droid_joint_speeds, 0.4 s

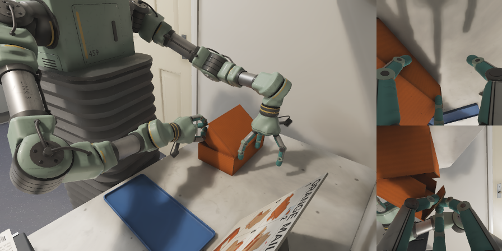R joints 51 27 -95 107 18 -11 -14, 392 136 130, 17 94 -30, -75 32 57, 3, tips 0 -9 146, 0 8 144, -11 7 148. L joints 56 20 -51 61 93 -111 -125, 597 173 61, -2 -14 -99, 99 -17 0, 123, tips 0 68 146, 59 -35 147, -61 -37 145. Torso joints 396. Base. Camera 725 -497 538, -46 74 -49, 85 52 -1

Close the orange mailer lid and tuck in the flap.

[0.06, 0.02, 0.11, 0.14, 0.48, -0.19, 0.49, 0.82, 0.000, -0.035, 0.003, 0.044, 0.021, 0.005, -0.029, 0.018, -0.003, 0.00, 0.00, 0.00, 0.01, 0.00, 0.00, 0.00, 0.12, 0.000, 0.000, 0.000, 0.001, 0.004, 0.000, 0.005, 0.005, 0.002, 0.000, 0.000, 0.000, 0.000]
